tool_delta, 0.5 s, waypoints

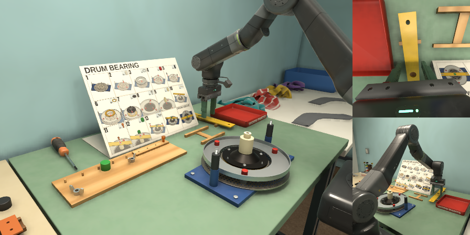R 147 349 1020, 0 100 0, -66 0 -75, 54. Base. Camera 1239, 1 34 94, 100 -2 0

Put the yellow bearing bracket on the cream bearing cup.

R500502517500500500452 B500500500
